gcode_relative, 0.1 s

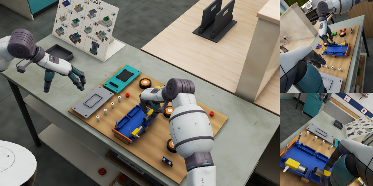R 831 -36 854, 0 5 -100, 9 100 4, 4, tips 22 41 153, 24 75 154, 9 55 79. L 638 261 985, 0 1 -100, -71 70 0, 119, tips 21 14 152, 30 -130 154, 6 -130 154. Base. Camera 111 -545 1905, 54 42 -72, 61 -79 0

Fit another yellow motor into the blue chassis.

T1 G91 G1 X0.0 Y-0.1 Z-2.3 A0.0 B0.0 C0.0 S0.0
